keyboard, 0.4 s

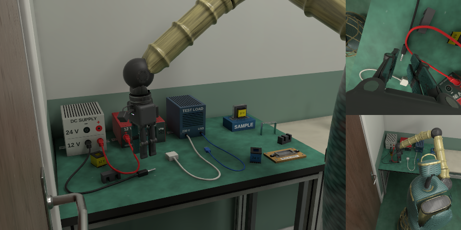R -92 418 927, 3 100 2, -56 0 83, 32. Base. Camera 505, 0 32 95, 100 1 0

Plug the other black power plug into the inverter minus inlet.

> d9 f10 s4 e1
